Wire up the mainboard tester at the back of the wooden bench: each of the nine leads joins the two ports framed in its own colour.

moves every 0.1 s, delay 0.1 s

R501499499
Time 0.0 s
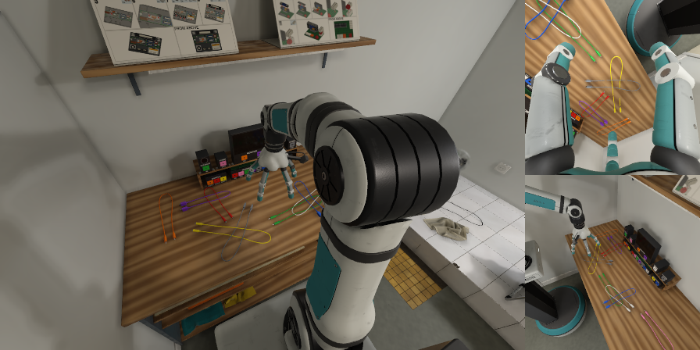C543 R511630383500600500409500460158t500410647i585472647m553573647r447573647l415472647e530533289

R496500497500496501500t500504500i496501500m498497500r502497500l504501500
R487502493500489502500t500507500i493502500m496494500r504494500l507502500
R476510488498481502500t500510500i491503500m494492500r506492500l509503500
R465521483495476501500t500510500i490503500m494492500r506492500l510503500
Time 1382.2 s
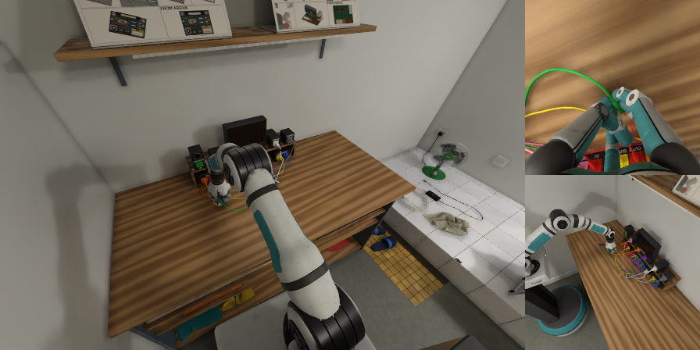C543 R448699418498600501432498573028t500528599i511497648m512515648r489514647l492497647e491577344

hold
hold
R501495499501501501500
R501490500
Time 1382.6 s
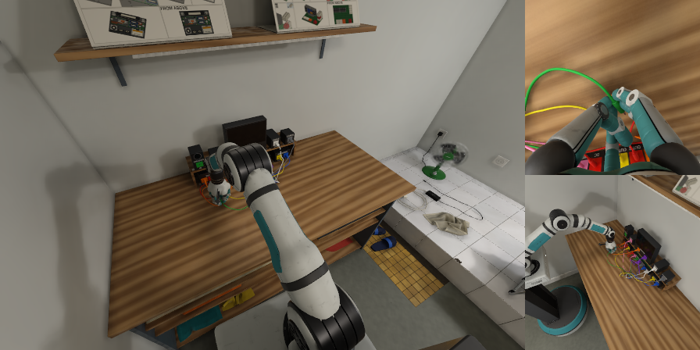C543 R448698418499600501432498573028t500528599i511497648m512515648r489514647l492497647e491577344

R500485501501501501500
R500483501501501501500
R499481502502501501500
R498478504502502502500
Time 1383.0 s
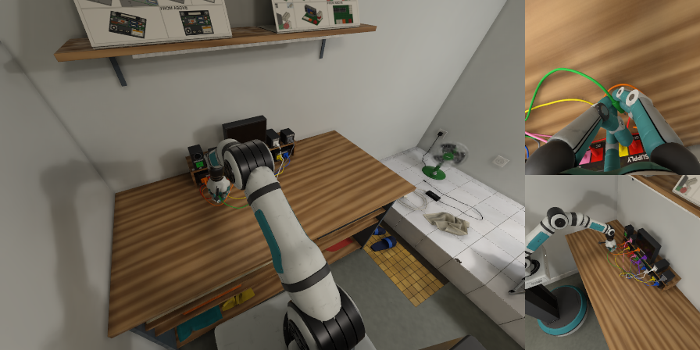C543 R448692418497600503434496575028t500528599i511497648m512515648r489514647l492497647e492574342

R497475505502502502500
R497473506502502502500
R495472508502502502500
R494471509502502502500
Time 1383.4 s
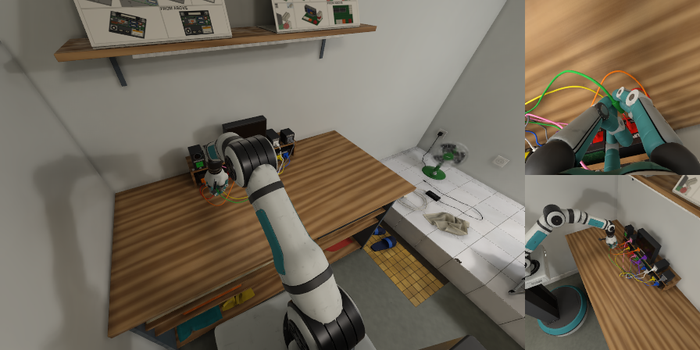C543 R446681421494600506436492576028t500528599i511497648m512515648r489514647l492497647e493569340

R493470510502502502500
R492470511502502502500
R491471512502502502500
R491473513502502502500
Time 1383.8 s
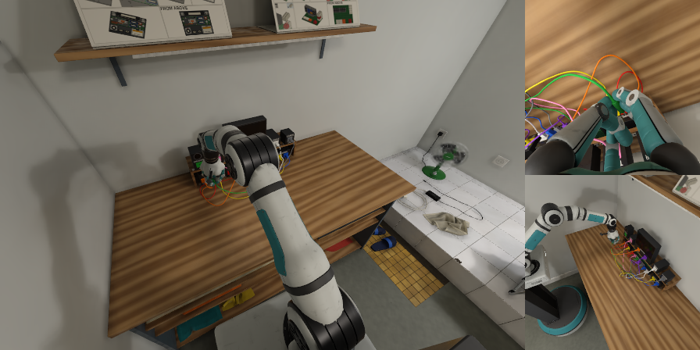C543 R442669426492599510439487578028t500528599i511497648m512515648r489514647l492497647e494567338

R491475513503502502500
R491476513503502502500
R491478512502502502500
R491482512502502501500
